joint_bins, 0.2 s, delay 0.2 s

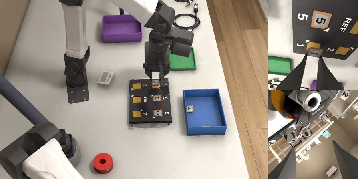R joints -53 -34 145 40 28 -23, 275 -350 123, 84 34 -42, -8 85 53, 75. L joints 24 7 114 66 111 104, 315 210 44, 3 38 -93, -98 18 4, 24. Camera 131 -604 877, 9 68 -73, 98 -18 -4

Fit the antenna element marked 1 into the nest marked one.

128 128 128 128 128 128 255 128 128 128 128 128 128 64
